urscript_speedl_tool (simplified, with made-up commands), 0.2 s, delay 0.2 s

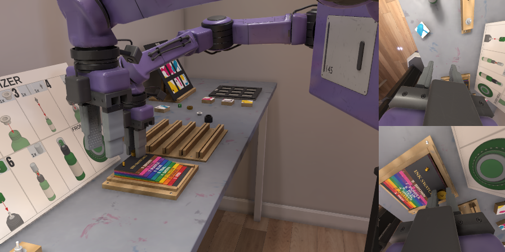R -141 358 870, 0 100 0, -82 0 58, 22. L -138 211 539, 0 100 0, -77 0 64, 42. Base. Camera 1273, 0 32 95, 100 1 0

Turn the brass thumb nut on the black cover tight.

right: speedl(in_tool([0.000, 0.000, 0.000, 0.00, 0.00, 0.00]), a=5)
right: rq_move(225)
left: speedl(in_tool([0.000, 0.000, 0.000, 0.00, 0.00, 0.00]), a=5)
left: rq_move(141)
set_base([0.000, 0.000, 0.00])
